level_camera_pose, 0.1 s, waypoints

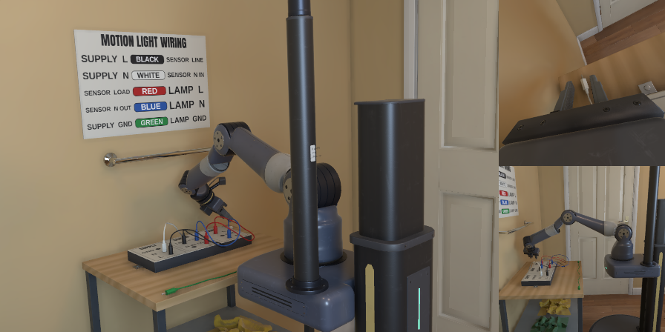R -106 459 1841, 50 70 51, 61 13 -78, 33. Base. Camera 516, -1 15 99, 100 4 0
R474615710550570551561513422033 B500500500

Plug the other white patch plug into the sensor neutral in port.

R475618713552570549568500427033
